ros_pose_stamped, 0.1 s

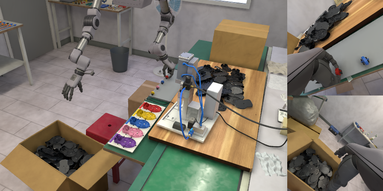R 641 -77 51, -1 -11 -99, 100 -9 0, 96, tips 15 -12 123, 26 105 124, 5 106 125, -16 106 122, -40 102 103. L 77 346 35, 1 -15 -99, 19 -97 15, 9, tips 14 -30 124, 22 -64 125, 5 -43 72, -11 -40 64, -27 -38 57. Base. Camera 1741 941 963, -76 -36 -53, -44 90 2
right_pose: {position: {x: 0.6409, y: -0.0767, z: 0.0509}, orientation: {x: 0.737, y: 0.673, z: -0.038, w: 0.037}}
right_gripper: {position: 0.0960}
right_thumb: {thumb_x: 0.0150, thumb_y: -0.0121, thumb_z: 0.1231}
right_index: {index_x: 0.0259, index_y: 0.1054, index_z: 0.1244}
right_middle: {middle_x: 0.0050, middle_y: 0.1063, middle_z: 0.1253}
right_ring: {ring_x: -0.0161, ring_y: 0.1062, ring_z: 0.1217}
right_little: {little_x: -0.0397, little_y: 0.1020, little_z: 0.1032}
left_pose: {position: {x: 0.0773, y: 0.3461, z: 0.0348}, orientation: {x: 0.992, y: 0.098, z: -0.004, w: 0.074}}
left_gripper: {position: 0.0088}
left_thumb: {thumb_x: 0.0144, thumb_y: -0.0299, thumb_z: 0.1239}
left_index: {index_x: 0.0220, index_y: -0.0641, index_z: 0.1248}
left_middle: {middle_x: 0.0050, middle_y: -0.0433, middle_z: 0.0718}
left_ring: {ring_x: -0.0114, ring_y: -0.0402, ring_z: 0.0639}
left_little: {little_x: -0.0271, little_y: -0.0377, little_z: 0.0574}
base: {forward: 0.0000, left: 0.0000, turn_left: 0.000}

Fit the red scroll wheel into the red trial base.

right_pose: {position: {x: 0.6409, y: -0.0765, z: 0.0509}, orientation: {x: 0.737, y: 0.673, z: -0.038, w: 0.037}}
left_pose: {position: {x: 0.0782, y: 0.3468, z: 0.0457}, orientation: {x: 0.992, y: 0.098, z: -0.004, w: 0.074}}
left_gripper: {position: 0.0000}
left_thumb: {thumb_x: 0.0156, thumb_y: -0.0407, thumb_z: 0.1209}
left_index: {index_x: 0.0210, index_y: -0.0542, index_z: 0.1219}
left_middle: {middle_x: 0.0050, middle_y: -0.0433, middle_z: 0.0689}
left_ring: {ring_x: -0.0114, ring_y: -0.0402, ring_z: 0.0610}
left_little: {little_x: -0.0271, little_y: -0.0376, little_z: 0.0558}
base: {forward: 0.0001, left: 0.0000, turn_left: 0.000}
